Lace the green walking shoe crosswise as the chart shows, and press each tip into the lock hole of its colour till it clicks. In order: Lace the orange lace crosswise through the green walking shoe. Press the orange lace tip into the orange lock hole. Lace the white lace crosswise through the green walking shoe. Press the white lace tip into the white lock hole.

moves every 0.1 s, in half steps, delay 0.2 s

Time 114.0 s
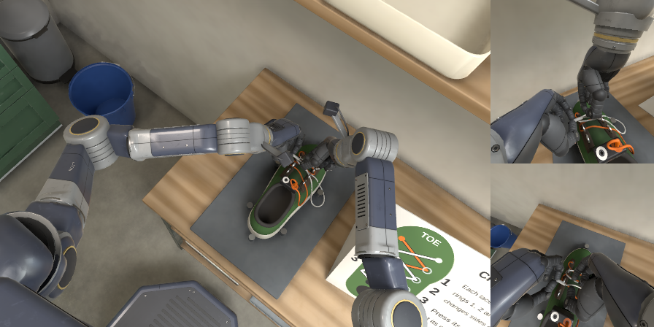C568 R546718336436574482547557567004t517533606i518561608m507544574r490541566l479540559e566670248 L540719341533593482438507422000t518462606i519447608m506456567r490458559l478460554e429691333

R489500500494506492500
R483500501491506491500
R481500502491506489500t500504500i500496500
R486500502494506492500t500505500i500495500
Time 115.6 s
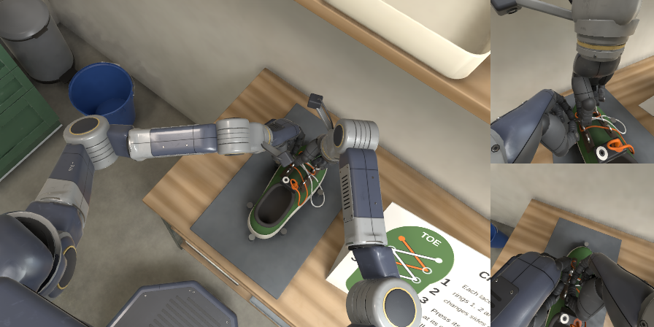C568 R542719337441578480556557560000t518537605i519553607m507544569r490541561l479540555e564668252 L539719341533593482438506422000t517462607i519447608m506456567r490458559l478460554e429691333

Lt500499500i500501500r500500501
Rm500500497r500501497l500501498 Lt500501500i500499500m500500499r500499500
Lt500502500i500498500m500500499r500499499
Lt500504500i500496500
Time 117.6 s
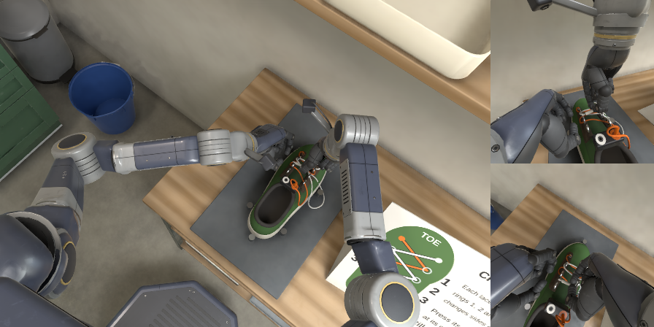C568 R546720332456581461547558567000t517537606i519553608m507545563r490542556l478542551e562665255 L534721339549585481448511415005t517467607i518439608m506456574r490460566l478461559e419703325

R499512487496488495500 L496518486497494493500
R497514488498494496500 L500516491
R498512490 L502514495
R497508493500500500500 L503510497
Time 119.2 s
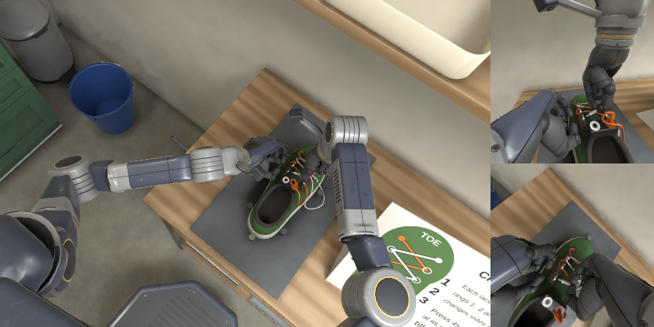C568 R546724329464581454543558569000t517537606i519553608m507545563r490542556l478542551e561665256 L534726336555581481453511413005t517467607i518439608m506456574r490460566l478461559e417709320

R490500498498510495500 L505498498477506513500
R488500499498514496500 L507498497477506513500
R488500499499516498500 L509500496479506512500
R487502499500512500500 L508500494484504509500e521474521
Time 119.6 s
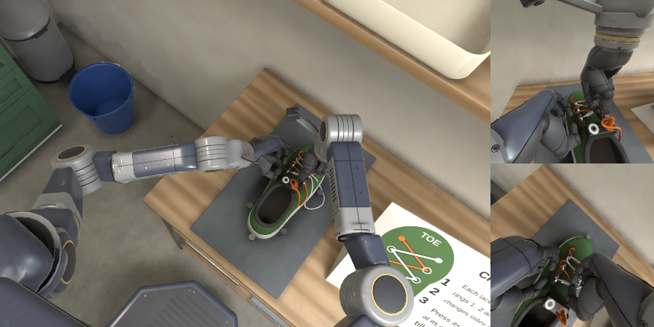C568 R545724329464581454549558565000t517537606i519553608m507545563r490542556l478542551e560665256 L535726335548581467449495414005t517467607i518439608m506456574r490460566l478461559e421703325

R487502501 L506500493490504507500
R488502503500502500500 L504500494492502506500
R488502503 L502502495492502506500t500496500i500505500
R489500500 L501502497493502503500i500506500
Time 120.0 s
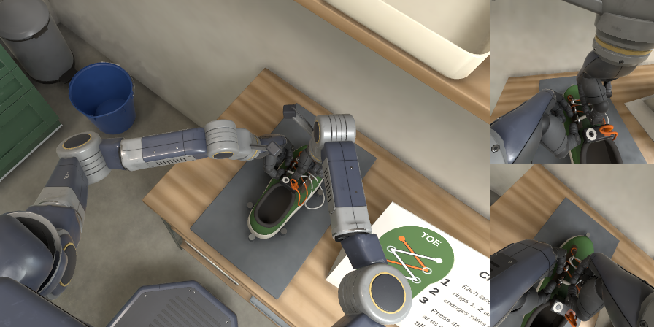C568 R542725330461581457553558562000t517537606i519553608m507545563r490542556l478542551e559665257 L536727334542580457447483417005t517467607i518439608m506456574r490460566l478461559e423700328

R491500500 L501500497i501506500
Lt501498500i501506499
R497500497 L500498496500500500500i501505499
Lt501502499i500502499
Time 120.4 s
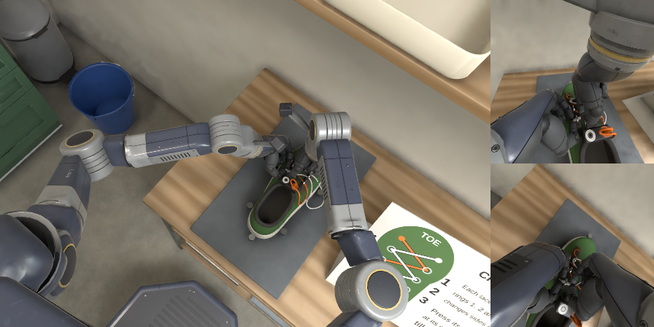C568 R541725331461581457554558561000t517537606i519553608m507545563r490542556l478542551e558666258 L536727334539579453447477418000t517464607i519444609m507456574r490460566l478461559e425699329

Lt501500498i501502498m500500497r500500497l501500498
Lt501499498
Li500501499m500500497r500500497l501500497
Lt500498500i500502500m500500497r500500497
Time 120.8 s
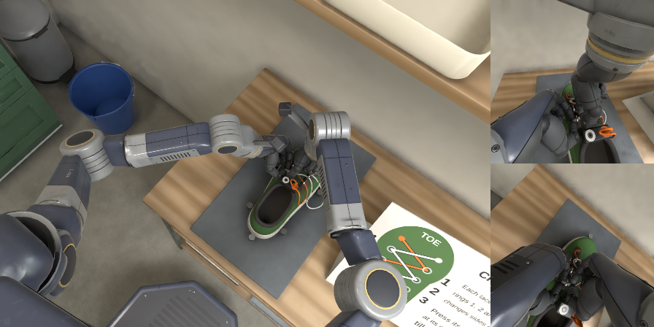C568 R540725331461581457554558561000t517537606i519553608m507545563r490542556l478542551e558666258 L536727334539579453447477418000t517464606i519447608m507456573r490460566l479461559e425699329

Li500503499m500500497r500500497l500500498
Rm500500501r499501500l500500501 Lt500499500i500502500m500500497r500500497l500499498
Rt501500499i500501499m500500502r500499502 Lr500499498
Rt501497501i499506500m500499506r500499505l501499504 Lt500498499i500502499
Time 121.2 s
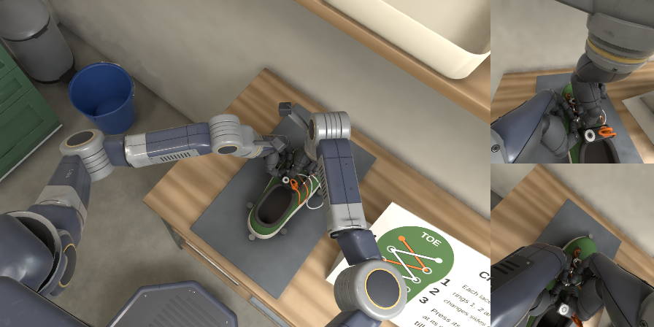C568 R540725331461581457554558561000t517537606i519553608m507545563r490542556l478542551e558666258 L536727334539579453447477418000t517463606i519447608m507456569r490460561l479461555e425699329

Rt501495501i499508500m499499510r500498509l501498505 Li500503499m500500499r499499499
Rt501494502i499508501r500499507 Lt501497499i501503498m500500498r499499498l500499499
Ri499506501
Rt500494501i499505501m500500502r500500502l500500502
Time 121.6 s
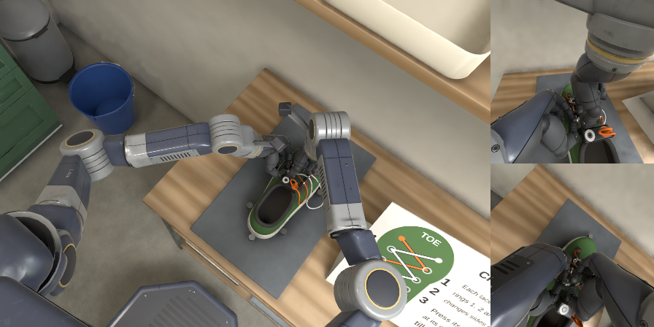C568 R540725331461581457553558561000t517537605i519557607m507544569r490541561l479541555e558666258 L536727333539579453447477418000t517463606i519447608m507456567r490459560l479460554e425699329

Lm500499499r500499499l500500499
Rl500500502 Lt500496498i500504498m500499498r500499498
Rt500496501 Ll500500499
Rt500497502l500499501 Lt500496499
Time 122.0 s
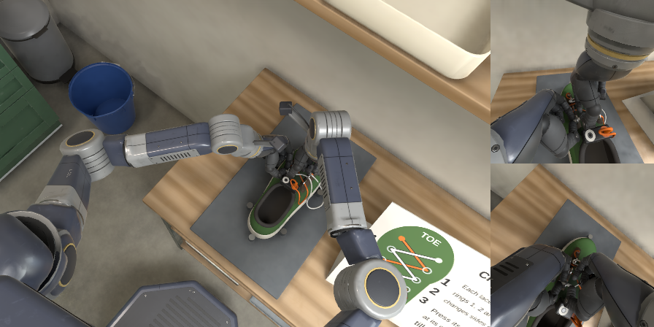C568 R540725331461581457553558561006t517532606i518563607m506543574r490540566l479540558e558665258 L536727333539579453447477418000t518463606i520447608m507456565r490458558l478459553e425699329

Ri500501501 Lt501497499i501503498
Ri500500502 L499500498t501498500i501503499m500500501r500500501
R500498496 L496500500t501497499i501503498l501500501
R502494499t500498501 L490500502501500502500t500498499
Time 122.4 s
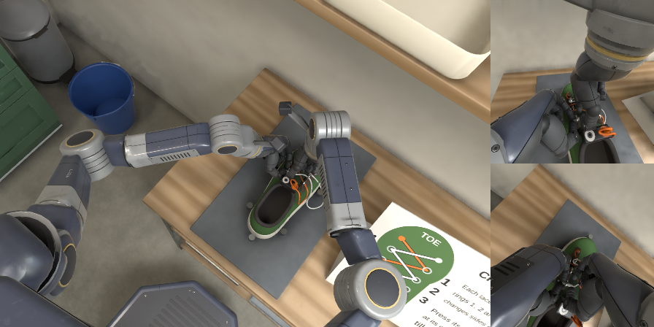C568 R540725331461581457554558561006t518532606i518563607m506543574r490540566l478539559e558665258 L536727333539579453447477418000t517463606i519447608m507455564r490458557l478459552e425699329

R503490503 L485500505i500502499m500501502r500501501l501501501
R507482506t500502500i500499500 L481500506499498503500r500501502l500501502
R507476506t500503499i500499499 L482500504501492506500m500501502
R506478504 L487498499501490508500
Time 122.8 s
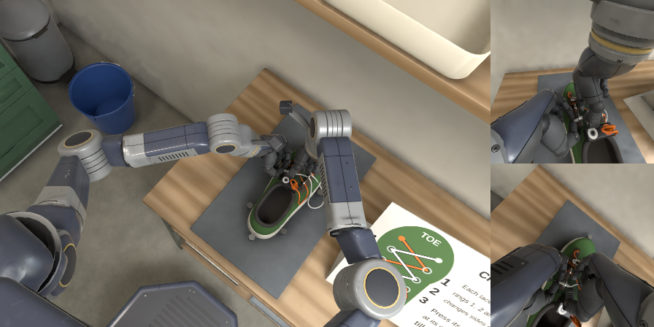C568 R541724331461581456553558561008t518530607i518563609m506543574r490540566l478539559e557665259 L535727334538579453447477418000t517463606i520448608m507456565r490458558l479459553e424699329

R507484501i500499499 L492496497501490508500
R504488500 L495496498502492505500
R501494497
L499498498
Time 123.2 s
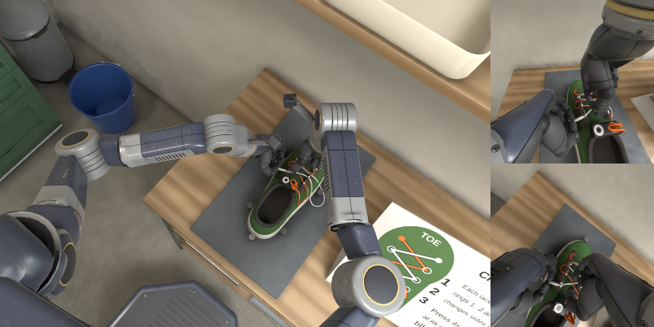C568 R543720333461581457554558561005t518533606i518562608m506543574r490540566l478539559e556662260 L531727335537582456455475415000t517463606i519448608m507457567r490459560l478460554e423698329

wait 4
R501500497
hold
hold
hold
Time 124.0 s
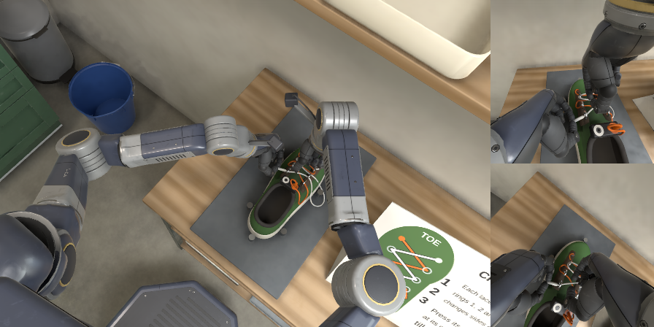C568 R543719333461581457554558561005t518533606i518562608m506543574r490540566l478539559e556662260 L531727335537582457455475414000t517463606i519448608m507457567r490459560l478460554e423698329

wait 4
R500496496 L497498499
L493498499
R499496498 L487498499
R499494498 L480498500
R498492496 L472492502501500502500
R499490494 L464484499504500505500e478488505
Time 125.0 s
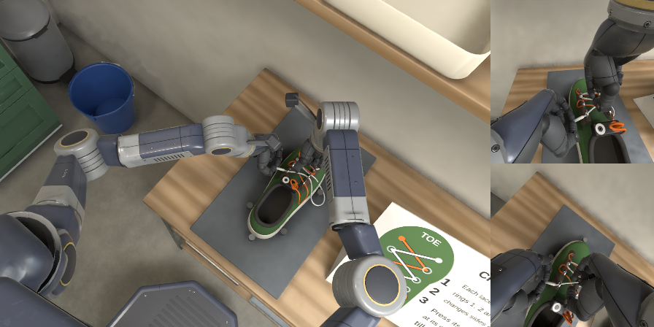C568 R543719333461581457554558561005t518533606i518562608m506543574r490540566l478539559e556662260 L530727335537582457455475414000t517463606i519448608m507457567r490459560l478460554e422699329

R498486490503502501500 L451466494511498510500
R498480486503504501500e515486489 L440450488516496517500
R499476483502504499500e514488487 L432438485521496521500
R499472483502504499500e513492485 L427432485524496524500i501503498
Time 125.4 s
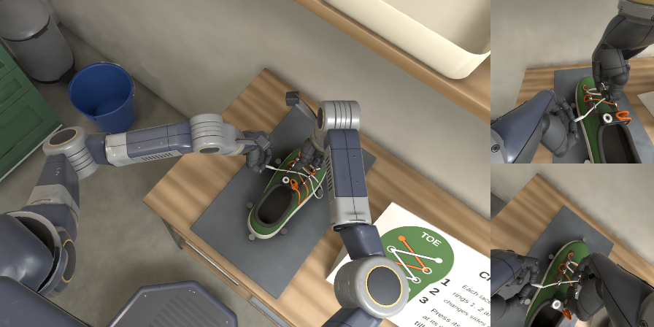C568 R543717332461582457554558561005t518533606i518562608m506543574r490540566l478539559e558662259 L522723336534585460457477413000t517463606i519448608m507457567r490459560l478460554e416697330

R496474482503504501500e515488489 L425430485524496524500t501497499i501504497
R496474482501504502500e513492485 L424430486524496524500m500499499r500499499l501499499
R499472483501504502500e512492488 L425430485524496524500t501496499i500505497m500499498r500499498l501499498e496426526
R497472484503504501500 L427430485523496522500m500500497r500499497e489398525
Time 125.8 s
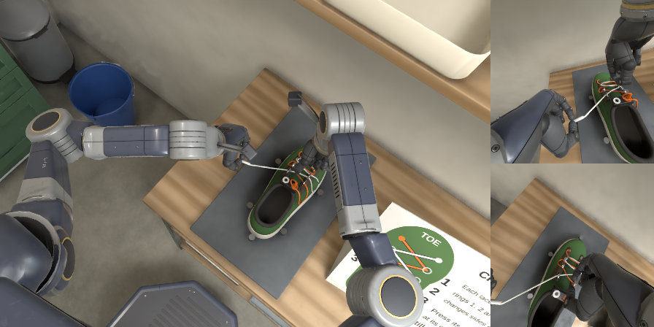C568 R542712329460582460556557561005t518533606i518562608m506543574r490540566l478539559e562659255 L505710333521595477463486408000t517463606i520448608m507457567r490459560l478460554e413686335

R497476484503504501500 L436434485520496520500t501495498m500500497l500499498e479382521
R497476484503504501500 L451438489515496513500m500499498e482388508
R497482484 L488458492507500501500r500499499e486426504
R494486487503504501500 L524480496499506487500t500496498i501504497e496476500
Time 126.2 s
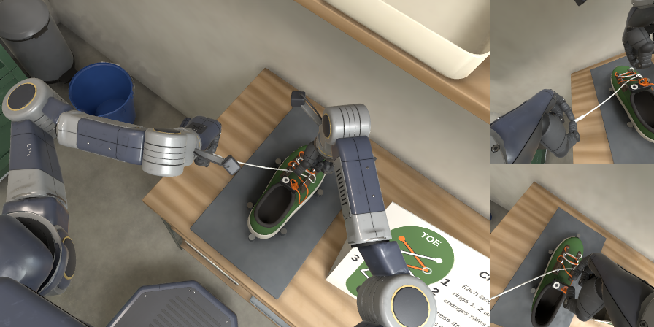C568 R542705326458583463557556560005t518533606i518562608m506543574r490540566l478539559e565656251 L488694331505600496468498405000t518463606i519448608m507456564r490457557l478458552e408660340

R492490493 L556506499491512480500t500497498e503522501
R492496493503504501500 L575528501487518477500t500498499i500502498m500501502r500501501l500501501e513558501
R492500493503504501500 L586540501488520474500m500501503r500501502l501501502e521580497
R492500493501504502500 L589544497488522473500i500503498
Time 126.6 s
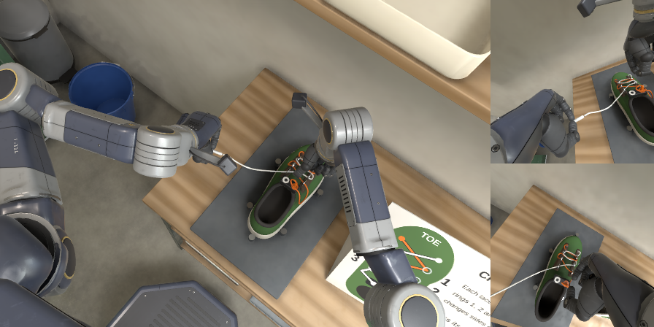C568 R540703324456583465559555559005t518533606i518562608m506543574r490540566l478539559e567656250 L493691331512599494464499407000t518463606i519448608m507455563r490457556l478458551e407658340

R490496493502504499500 L591544496488524473500t500497499i501504498
R490498492502504499500 L589544497489522472500
R490500493503504501500 L582538496491518475500t500496498m500500499r500500499l500500499e524550489
R491500495 L569528493492514482500i501505497m500499498r500500498
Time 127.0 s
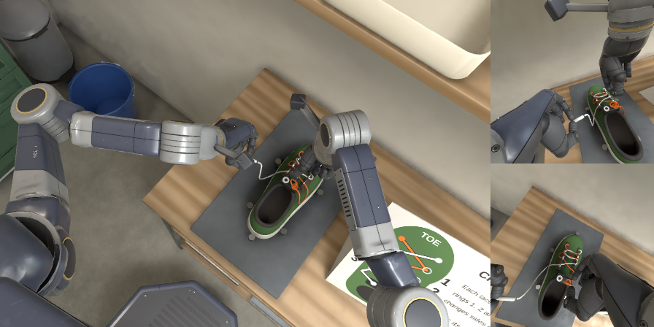C568 R539703323455583468560555558005t518533606i518562608m506543574r490540566l478539559e568656248 L513700331528594481449498414000t518463606i519448608m507456566r490458558l479459553e412674339

R492500497 L548514489494510487500l500499498
L526506488499504492500t501495498m500499498r499499498
R497500499500502500500 L510500493t500495498
L503498497t500497499i500503498m500501500r500500501
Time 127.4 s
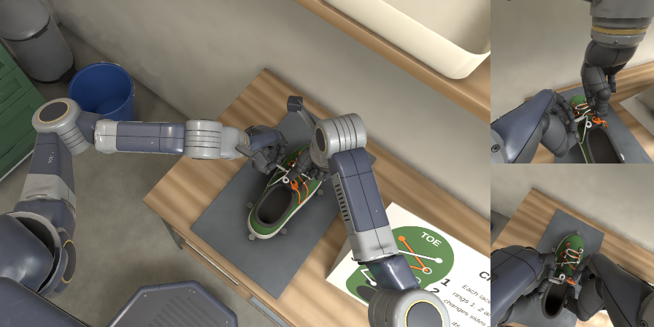C568 R537703323454584470561554557005t518533606i518562608m506543574r490540566l478539559e568657248 L528706329538588471440500420000t518464606i519448608m507455564r490458557l478459552e417683337

Lt500498499m500501502r500501502l500501502
Lm500501503r500501503
Lm500500503l501501503
R497500497503498503500 Lm500500503r500501502
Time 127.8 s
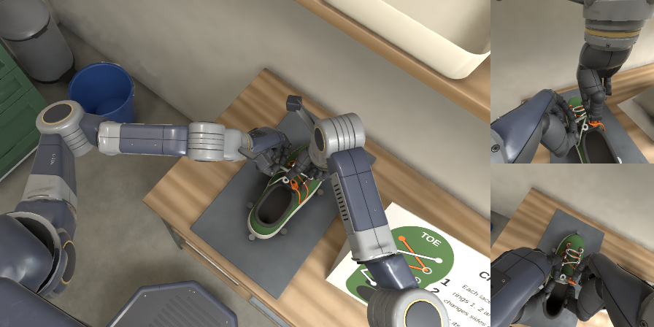C568 R537703323454584470562554557005t518533606i518562608m506543574r490540566l478539559e568657248 L530706329540587471439501420000t517464607i519448608m507456564r490458557l478458552e418683337

R493502499505498506500
R492506501506498508500
R490510502509496511500
R490508502509496509500
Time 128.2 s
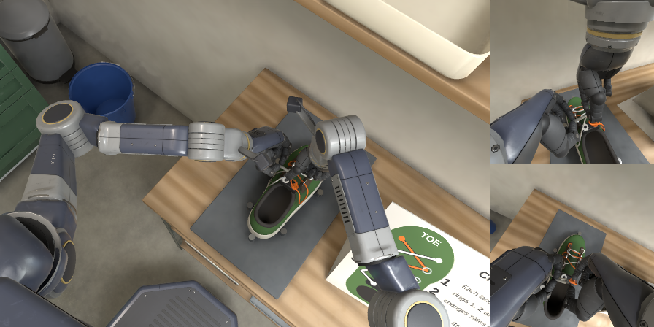C568 R536704323452583472559555559005t518533606i518562608m506543574r490540566l478539559e569659247 L530706329540587471439501420000t517464607i519448608m507456568r490459560l479459554e418683337

R490506502506498508500t500503500i501495500
R491504500
R493502499t500503500i501495500
Rt500502500i500495500
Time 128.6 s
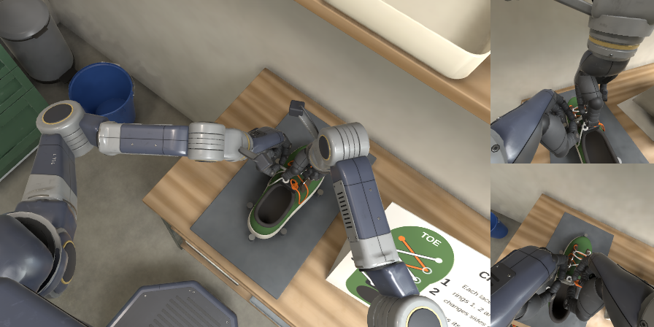C568 R534705324447581475555555563004t518533606i518561608m506543574r490540566l478539559e570662246 L530706329540587471439501420000t517464607i519448608m507456568r490459560l479459554e418683337

R499500498t500502500i500495500
Rt500502500i500495500
Rt500499499i500498499
Rt500501498i501497497m500500499r500500498l501500499 Li500502499
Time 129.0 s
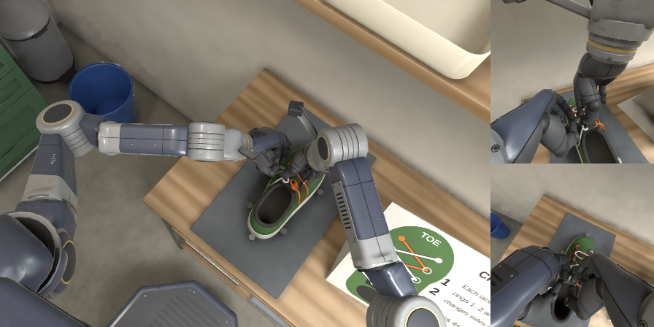C568 R533706325447581475554556563000t518537607i519554609m506543574r490540566l478539559e570662246 L530706329540587471439501420000t517464607i519448608m507456568r490459560l479459554e418683337

Rt500503497i501496496m500500497r500500497l501500497 Lt500499500i500501500
Ri501497498r500500497 Lt500501500i500499500
Rt501504498i501496498m500500497r500500497l501500497 Lt500503500i500498500
Rt500502500i500497499m500500497r500500497 Lt500504500i499496500
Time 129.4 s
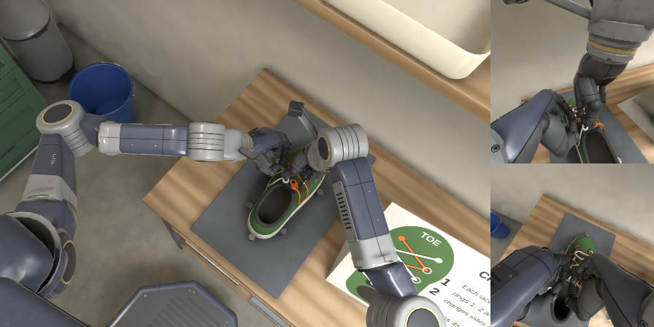C568 R533706324447581475554556563000t518536605i519553607m506543572r490540564l479539557e570662246 L530706329540587471439501420000t517464607i519448608m507456568r490459560l479459554e418683337

Rt500501500i500498499m500500497r500500497l500501498 Lt500505501i499495500
Rm500500497r500501498 Lt500502500i499494500m500500502r500500502l500500502
Lt500499500m500501504l500502503
Rt500502500i500498499 Lr500500502l500501504
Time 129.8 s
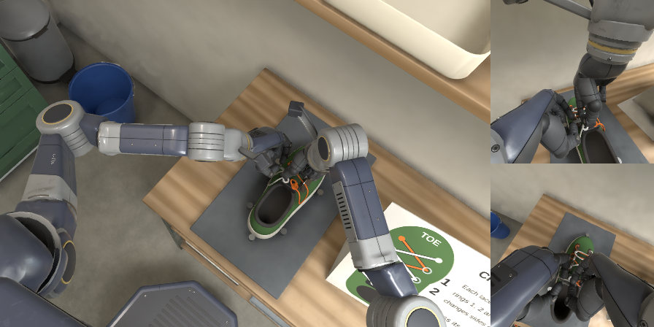C568 R533706324447581475554556563000t518536606i519552608m506544569r490540561l479540555e570662246 L530706329540587471439501420003t517467607i519444608m507456568r490459560l479459554e418683337

Li500499500m499501503r500500502l500501503
Lm499500502r500500502
R497496499497500493500 L499498498499500498500m500500502r500500502
R496496502492500486500 Lr500500502
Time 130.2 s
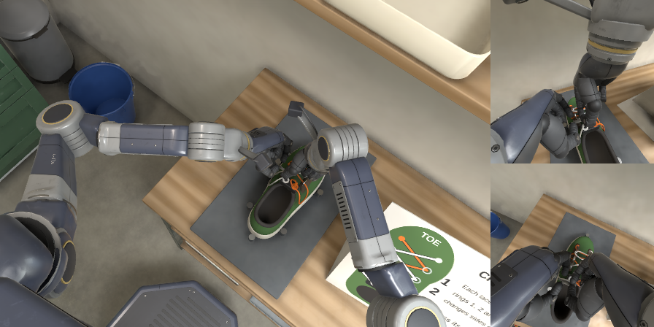C568 R533706324447581475554556563000t517537606i519552608m506543567r490541560l479540554e570662246 L530706329540587471439501420003t517467607i518440608m506457572r490459563l478461559e418683337

R493494503484502479500t500502499m500500501l500500501 L498500496497500497500
R491492504480502474500 L499500498496500495500r500501501
R492490506478502470500 L497500499497500493500
R492490506480502470500e446464551 L497500499498500495500t500496500i500504500
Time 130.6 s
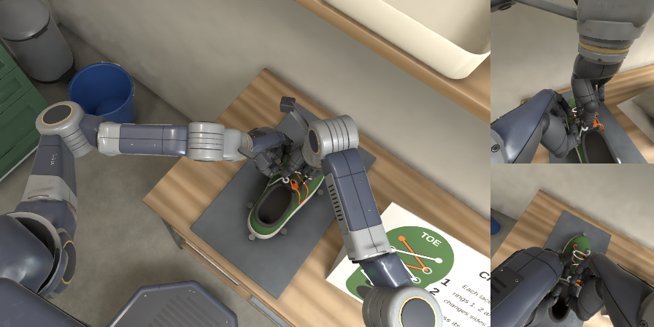C568 R533705325454583469560554559000t517537606i519552608m506543567r490541560l479540554e566658250 L530706329541586470439501420003t517467607i518439608m507457574r490459565l478461559e418684336

R493492503485500476500 L500498496497502497500i500505500
R496496502488500483500 L500498496497500497500t500496500i500505500
R499498498493500490500 Li501505500
R498498496498500496500 Li501505499
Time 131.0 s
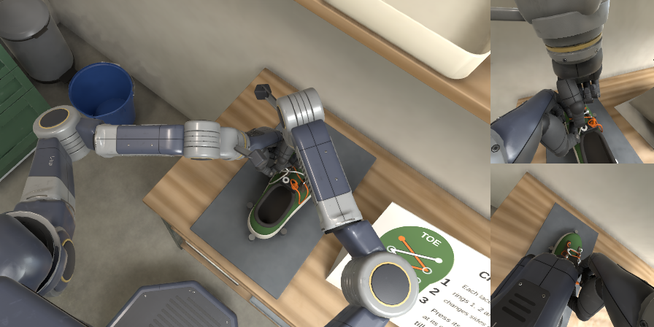C568 R532704326471586457571549550000t517537606i519553608m506543568r490541560l479540555e556651260 L530706329544584468439501421000t517464607i518442608m507457574r490460566l478461559e416686335

Lt500501499i500502499
Lt501499497i501503497m500500498r500499498l501499498
Lt501498497m500500497r500500497
Lt501496498i501504498m500500497r500500497l501500497
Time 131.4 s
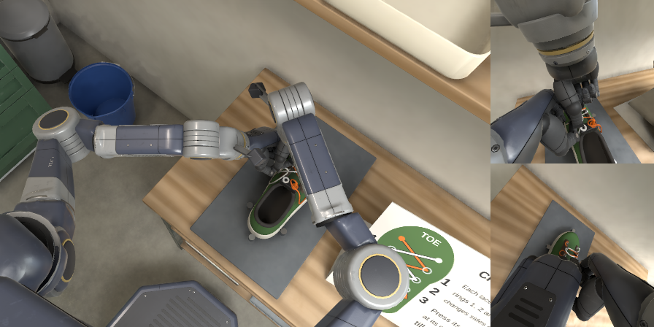C568 R532704326475586455574547549000t517537606i519553608m506543568r490541560l479540555e553651262 L530706329545583467440501420000t517463607i519446609m507457574r490460566l478461559e416687335

Rt500501499i500499499 Lm500500497r500500497l500500498
R501500497t500500501i500499500 L501498497i500504499m500500497r500500497l500500498
Rt500498500i500502500 Lm500500497r500500497l500500498
Rt500497500i500503500 Lm500500497r500500497l501499498
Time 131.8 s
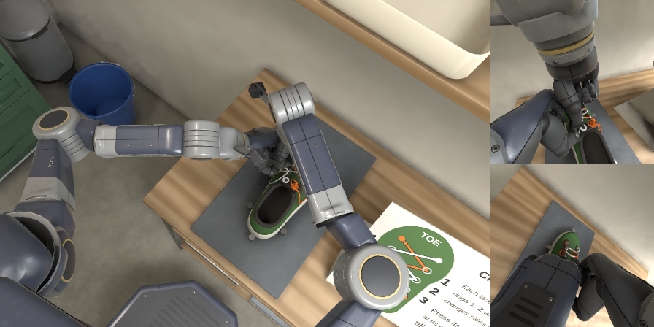C568 R532704326475586455573547549000t517537606i519553608m506543568r490541560l479540555e553651262 L530706329545583467440501420000t518462605i519446608m507457570r490460562l479460556e416687335

Rt500495501i499505500 Lt500496499i501504498m500500497l500499498
Rt500495501i499508500m500500502r500500502l500500501 Lt500497499i501503498m500500497r500499498l500499498
Rt500496500i499507499m500499503l500500502 Lt500498500i500502499m500499498
Rt501497500i500504500m500499503r500500503 Lm500499501r500499500l500500501
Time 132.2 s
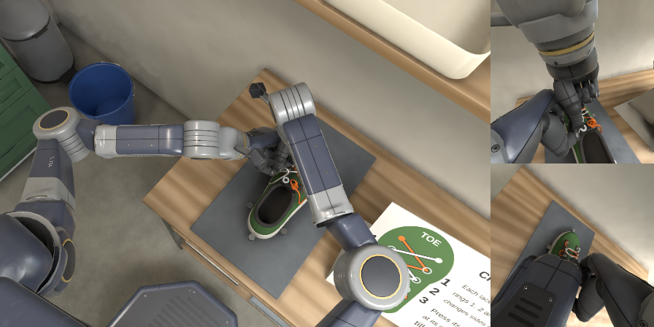C568 R532704326475586455573547549002t517533607i518557608m506543568r490541560l479540555e553651262 L530706329545583467439501420000t518462606i519447608m507457566r490460559l479459553e416687335

Ri500501500m500500502l500500502 Lr500499501
Ri500499500m500500502r500500502 Lm500500503r500500502
R501496497t500499500m500501503r500500502l500500502 L499500498
R501494497
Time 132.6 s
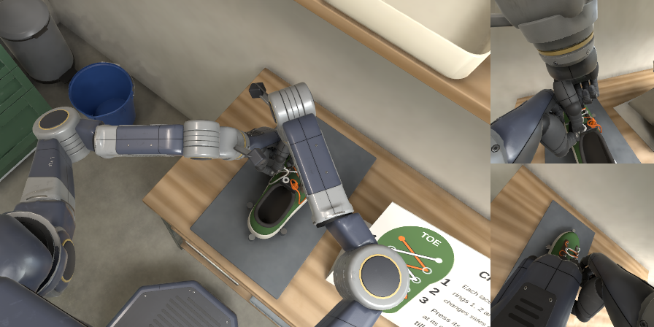C568 R532704326475586455573547549007t518530607i518562608m506543571r490541563l478540557e553651262 L530706329545583467439501420000t517462606i519447608m507456566r490458559l478459554e416687335

R505492498505498502500t500505500i501495500r500499502l501499502 L499502498496502495500
R509492496512496508500t500505500 L499504498491502489500
R512494492520492511500i500495500 L501506497485502481500
R510500489525490513500t500503500i500495500 L505506496480502474500e473544470
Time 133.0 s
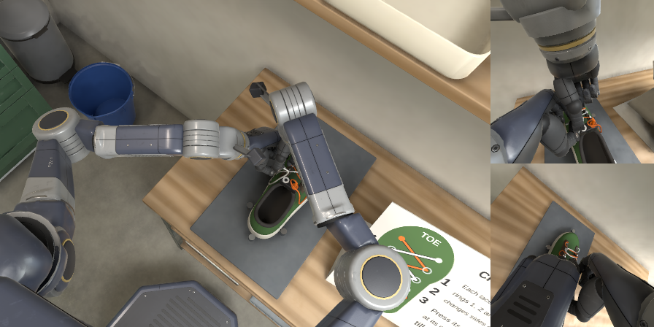C568 R532703326475586456573547550006t518531607i518560608m506543574r491540565l478540559e554651262 L530706329546582466439501421000t518462606i519447608m507456567r490459560l478459554e415688334

R509502487531488515500i500495500 L506508493477502473500
R509502487532488516500t500502500i501495500e554524440 L506510493476502471500
R510504489531488515500t500503500e547526439 L506510493475502469500e488524474
R508504490531486515500t500503500e540536438 L506510495475502469500e485542463
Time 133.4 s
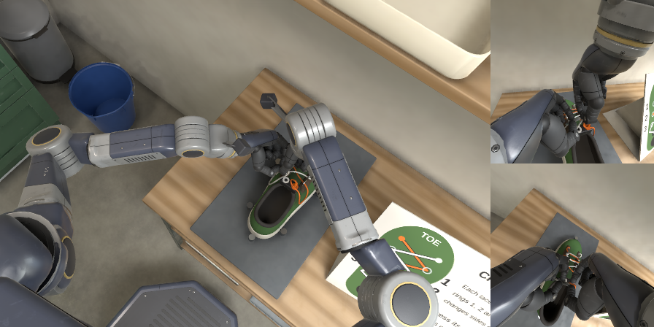C568 R534703325469590470564543563000t518536607i519554608m506544574r491540566l479539560e565654252 L531708328558567454438500422000t518462606i519447608m507456568r490459560l478459554e409697328

R508504490532486516500t500504500e538544433 L505510496475500469500
R510504489532488516500t500505499 L506508493475500469500
R512508488532488516500t500501499i500498499l500500499 L506510493476498471500
R510510489531488515500t500502498i500497498m500500498r500501498l500500498 L506510493476496471500
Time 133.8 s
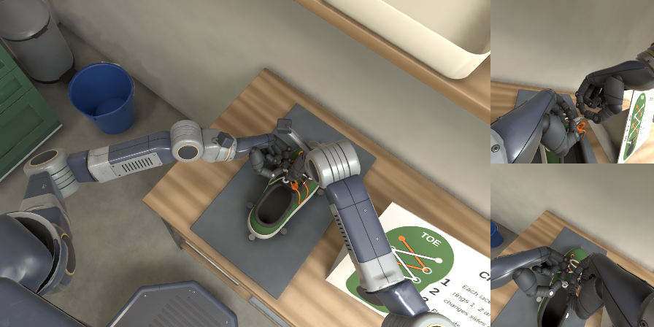C568 R536704324461591488552533579000t518539607i520551608m506544574r491540566l479539560e575661238 L533709327570543443437500422000t518462606i519447608m507456568r490459560l478459554e406707319

R510510489529488515500m500500497r500500497l500500497 L506510493476494471500
R511510491529488515500m500500497 L505510491476492471500
R509512491529488515500m500500497r499500497l500500498 L505510491479490472500
R509512491529488515500m500500497l500501498 L507510490480490474500
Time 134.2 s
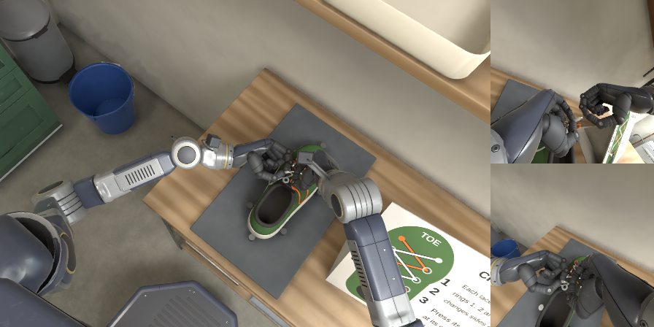C568 R538706323450587505542519589000t517539606i519551608m507544572r491540564l479539558e578674224 L535710325578515440439499421000t518462606i519447608m507456568r490459560l478459554e408719305

R507510492525490511500e486550460 L505510491481494478500
R506506495517494508500r500501499e490532474 L502506495486496484500
R503502497511498504500r500501499e493518485 L501502497493496490500
L499500498
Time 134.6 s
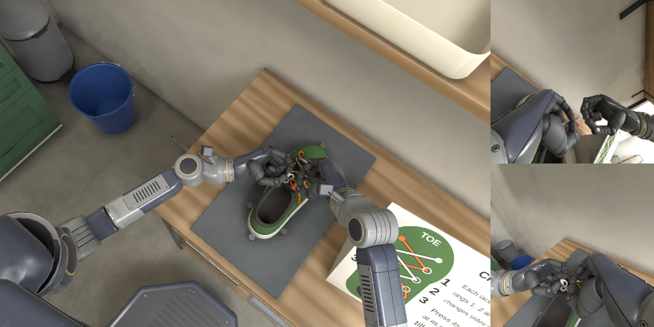C568 R540708322441579517532503595000t517539606i519551608m507544569r490540562l478540556e576687213 L537712324583490444444497417000t518462606i519447608m507456568r490459560l478459554e415727288

hold
R497500499
hold
Ri500498499
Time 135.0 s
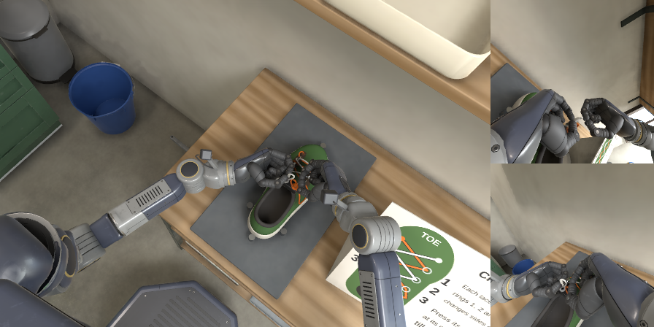C568 R541709322439577520531500595000t517539606i519551608m507544568r490541561l478540555e575689211 L537712324583485446445497416000t518462606i519447608m507456568r490459560l478459554e417729285

hold
R496500500500498500500t500502499
hold
Ri501499499
Rt501501499
hold
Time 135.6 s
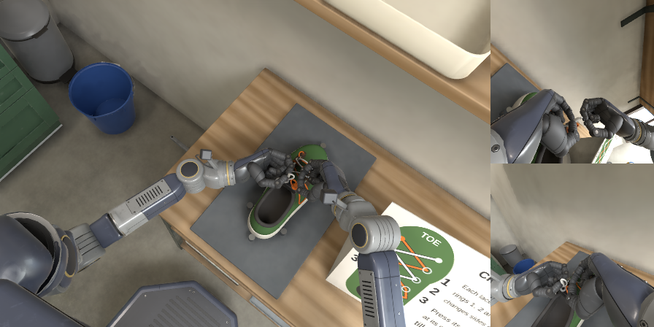C568 R540709322439577520531500595000t517539606i519551608m507544568r490541561l478540555e575689211 L537712324583485446445497416000t518462606i519447608m507456568r490459560l478459554e417729285

R497498499
R494496501498502495500 L497500499
R490494502493502485500 L497502499
R484494507491502475500t500502499 L497504497498500501500
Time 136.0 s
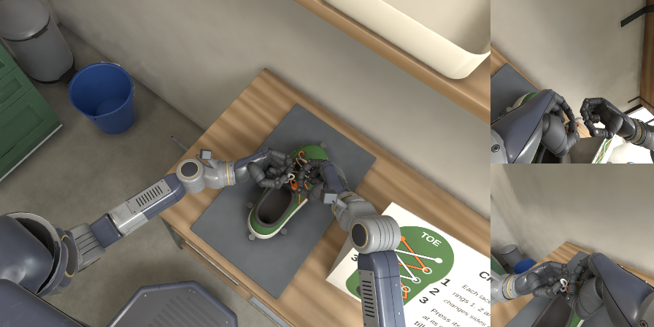C568 R540709322439577520531500595000t518539606i520551608m507544568r490541561l478540555e575689211 L537712324583485446445497416000t518462606i519447608m507456568r490459560l478459554e417728285

R480492509489504470500 L497506497496500502500
R480490509488504468500 L497504499495500502500
R482494508488504468500 L496502500493500503500
R484498507490504467500i500498499e501446550 L495500498495500502500
